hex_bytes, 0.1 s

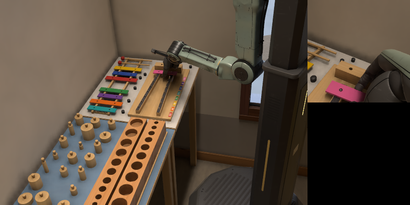R -21 1024 1621, -32 93 15, 29 -5 95, 11, tips 20 35 148, 21 77 150, 8 53 78, -13 51 69. Base. Camera 1814, -5 60 80, 100 8 0

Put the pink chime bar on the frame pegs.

800800800800800800FFF8008008008008008008008008008008077EF800800800
